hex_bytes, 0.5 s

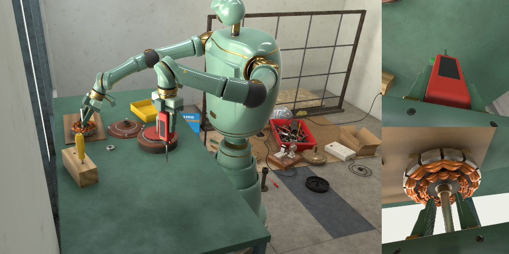R -469 767 1464, -48 83 -29, 51 -1 -86, 32. L -63 598 1119, 0 100 0, 75 0 -66, 42. Base. Camera 842, 2 47 88, 100 -4 0

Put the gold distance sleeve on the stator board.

9597874DC79F8D86658BD800800800800800800B66800800800
